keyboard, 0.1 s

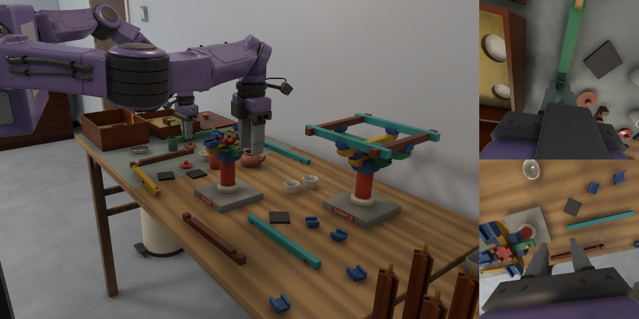R 27 319 907, 0 100 0, 52 0 -85, 42. L -204 477 1488, 0 100 0, 59 0 -81, 15. Base. Camera 1304, 0 36 93, 100 0 0

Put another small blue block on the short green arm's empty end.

R> d2 f5 s23 e1 L> r19 s2 x7
